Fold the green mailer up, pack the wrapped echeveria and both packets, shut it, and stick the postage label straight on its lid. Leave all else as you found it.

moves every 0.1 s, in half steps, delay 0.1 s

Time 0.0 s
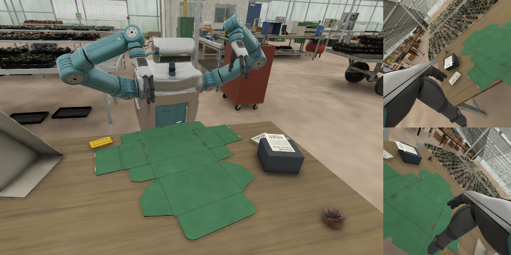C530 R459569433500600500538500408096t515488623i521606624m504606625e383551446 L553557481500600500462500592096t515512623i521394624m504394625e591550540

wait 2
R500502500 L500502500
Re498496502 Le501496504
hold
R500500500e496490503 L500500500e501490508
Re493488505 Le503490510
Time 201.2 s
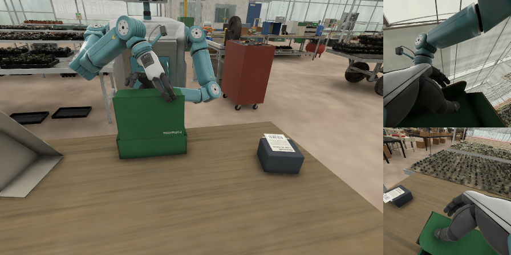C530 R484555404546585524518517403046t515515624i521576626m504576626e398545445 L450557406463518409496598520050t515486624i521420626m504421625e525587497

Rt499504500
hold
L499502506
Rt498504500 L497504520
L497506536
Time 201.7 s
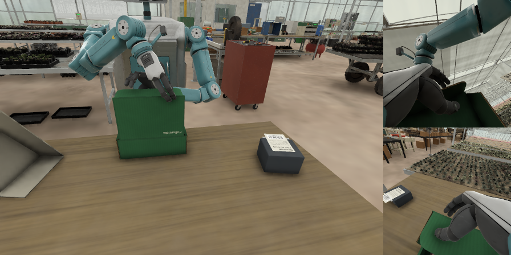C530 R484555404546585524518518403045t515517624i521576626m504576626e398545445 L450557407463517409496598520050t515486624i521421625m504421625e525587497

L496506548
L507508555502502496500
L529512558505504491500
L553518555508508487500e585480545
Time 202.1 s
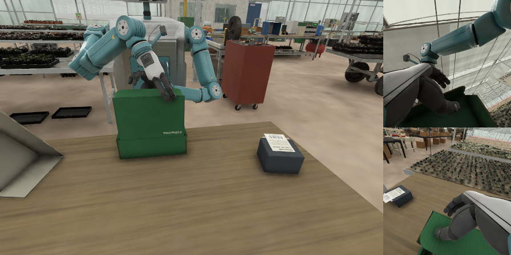C530 R484555404546585524518518403044t515517624i521576626m504576626e398545445 L450559416463519409497598521050t515486624i521421625m504421625e527590504

L574520552512512481500e609458546
L585522545517514480500e619440547
L586524539521512480500e613428547
L579524530526508485500e596422538
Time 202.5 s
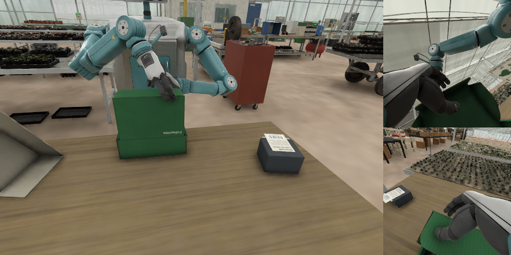C530 R484555404546585524518517403044t515518624i521576626m504576626e398545445 L467564429459534415513594531050t515486624i521421625m504421625e548583514

L564524520532504490500
L553526511535502492500
L548526504537500495500
L546524504537498497500
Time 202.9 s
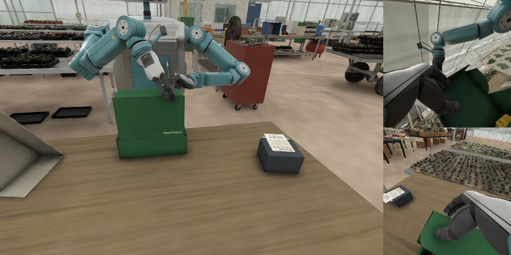C530 R484555404546585524518517403044t515518624i521576626m504576626e398545445 L480570433459555427521583551050t515486624i521421625m504421625e565567520

L546526504537498497500
Rt499503500 L546526504535498496500
L546526504535498494500
L546526504537498495500
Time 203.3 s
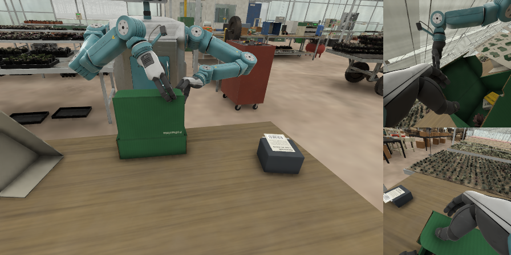C530 R484555404546585524518517403044t515518624i521576626m504576626e398545445 L490576435462573443522566571050t515486624i521421625m504421625e572554521

L546526504537500497500
L546528504537500497500
L544528502537498497500
Rt499502499 L544528502537498497500
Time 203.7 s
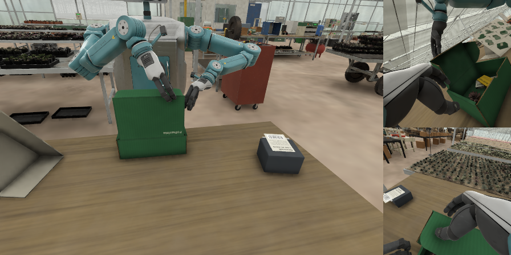C530 R484555404546585524518517403044t515518625i521576626m504576626e398545445 L500583436465587465524545586050t515486624i521421625m504421625e576543522

L546528502537498495500
L546528504537498495500
L544528504537498497500
L544528502537498497500
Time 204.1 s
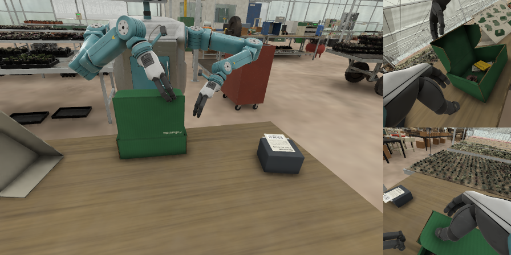C530 R484556404546585524518517403044t515518624i521576626m504576626e398545445 L510589438469594488523520595050t515486624i521421625m504421625e577536521

L543530497536500499500e495486475
L532530474530504504500
L516530440521506511500
L497528415510508517500
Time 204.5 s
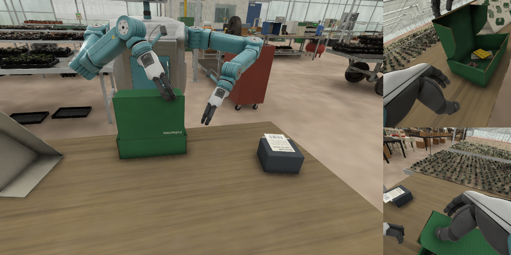C530 R484555404546585524518517403043t515518624i521576626m504576626e398545445 L517595435468594511525497597050t515486624i521421625m504421625e576534516

Rt499501501 L484522403501510520500
L480520401495510522500
L479520398495510522500
Rt499502500 L474520406495508522500
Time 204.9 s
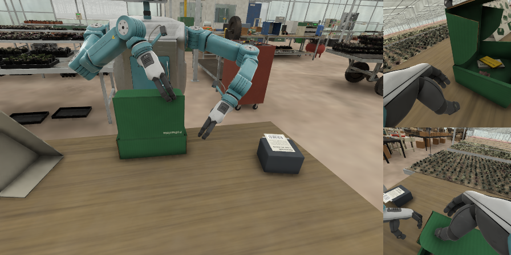C530 R484555404546585524518517403045t515517625i521576626m504576626e398545445 L514600415455588515532500595050t515486624i521421625m504421625e567542499

L464522419495508522500
L458522452496506516500
Rt499503499 L455518492e481514488
L468512512e509502509
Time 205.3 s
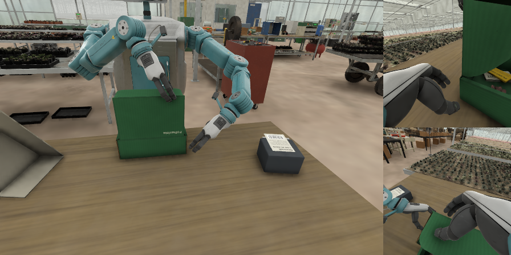C530 R484556404546585524518517403045t515516625i521576626m504576626e398545445 L505604402444581517537506593050t515486624i521421625m504421625e552552484

L487504510498498500500e511498509
hold
hold
hold
hold
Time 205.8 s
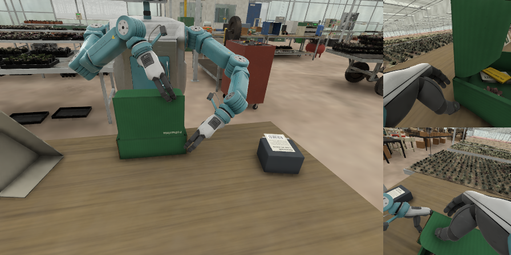C530 R484555404546585524518517403044t515517624i521576626m504576626e398545445 L502604403444582516537507593050t515486624i521421625m504421625e553552486

L498502504
R500504498 L491502507
R500510500 L487500510
R500518500 L486500512
R502524502 L488500513
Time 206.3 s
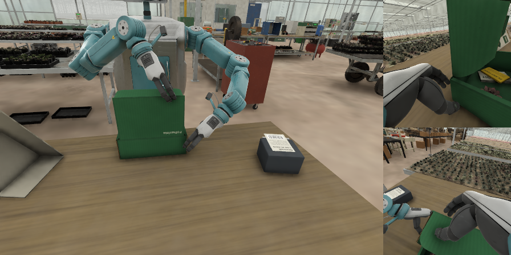C530 R484556404546585524518517403044t515517624i521576626m504576626e398545445 L500605405444582516537507593050t515486624i521421625m504421625e554552486

R501528506496500499500 L491500509
R497528520484500498500t499503500 L494500503
R493528535472500494500
R492524543467500494500 L500500500
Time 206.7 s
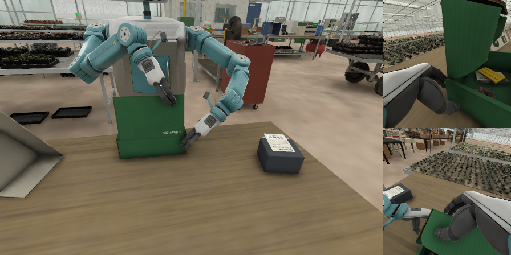C530 R484560406547586520518513403044t515517624i521576626m504576626e396550446 L498605407444582516537507593050t515486624i521421625m504421625e555551488

R492522545465500493500
R492522543465500493500t499501500
R492524543465500493500
R492528543463500493500t499500500m500499499e467542522
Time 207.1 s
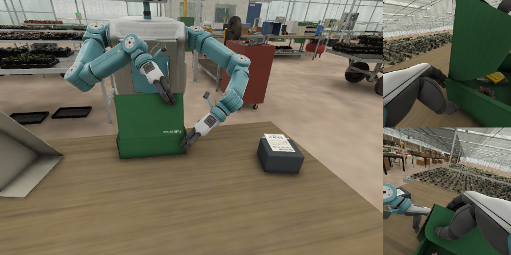C530 R482564415551586499518488402043t515519624i521576626m504577626e388560449 L498604407444582516537507593050t515486624i521421625m504421625e555551488

R493532541463500493500e467542524
R493534537465500493500t498499500
R493536535465500493500i501500500
R494538533465500493500m499499500
